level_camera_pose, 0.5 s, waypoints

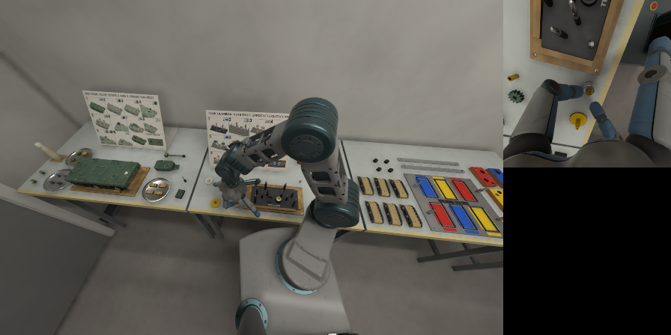R -72 696 315, 0 100 0, -59 0 -80, 23, tips 0 -22 156, 122 0 140, 0 20 155, -121 0 141. Base. Camera 756, 0 82 58, 100 0 0
R482674329500600500441500420023t500500500i500500500m500500500r500500500 B500500500

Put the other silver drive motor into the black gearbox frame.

R483683328500600500441500420033t500497502i502500498m500506502r497500497
